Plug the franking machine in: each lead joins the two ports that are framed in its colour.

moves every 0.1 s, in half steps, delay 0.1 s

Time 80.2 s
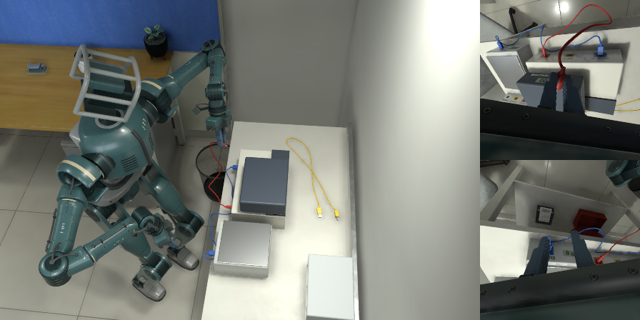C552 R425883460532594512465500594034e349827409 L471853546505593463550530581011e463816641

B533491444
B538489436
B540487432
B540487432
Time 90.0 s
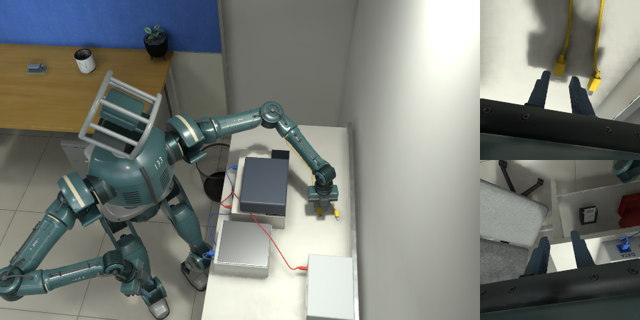C552 R409883415534594498505500600034e317827398 L565909505500600491600500502031e518827560

L498528509492494500500
L500528506
L501524502
hold
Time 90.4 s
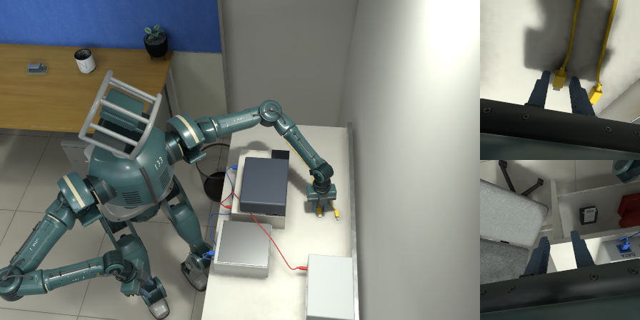C552 R409883415534594498505500600034e317827398 L565914507500599486600500505031e517828563

L500504500499500498500
hold
L498500501500500500469
hold
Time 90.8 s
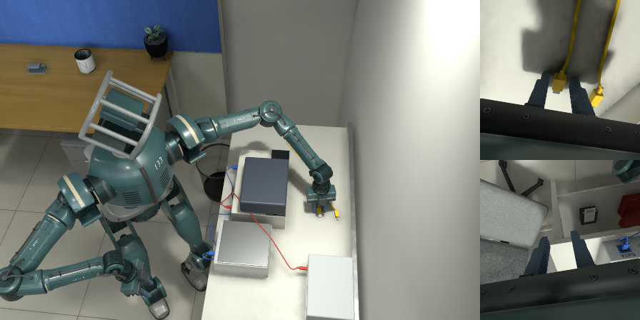C552 R409883415534594498505500600034e317827398 L565916507501599485600500505031e517829563

hold
hold
hold
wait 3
L501476498
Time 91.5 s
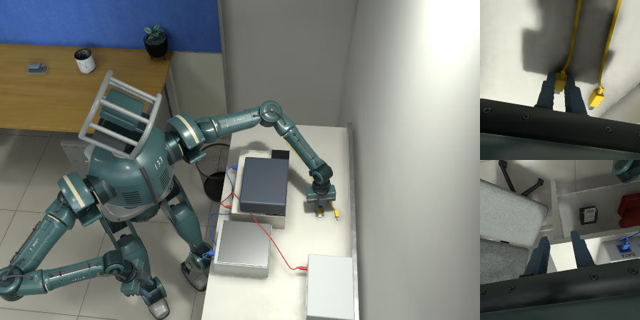C552 R409883415534594498505500600034e317827398 L565916507501599485600500506016e517829563

L500452494500496500500
L495436476500488500500
L491434455500478500500
L491440438500470500500
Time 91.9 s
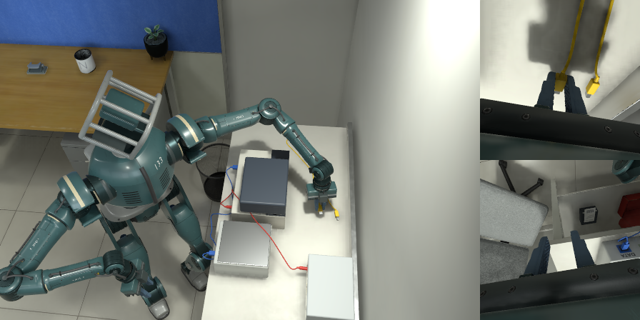C552 R409883415534594498505500600034e317827398 L564907505502599485600500510016e516827565

L489450430500466500500
Re502500499 L485456427498464501500e513484459
L485456425498462501500
L483456426500462500500
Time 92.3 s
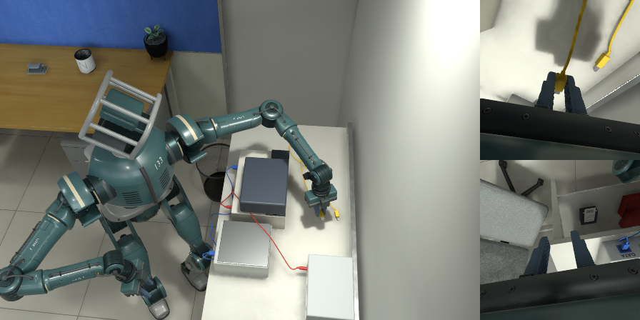C552 R409883415534594498505500600034e317827398 L562895490505599486594500534016e518825558

L481456426500464500500
L480456429500464500500
L480456429498462501500
L479458427498462501500
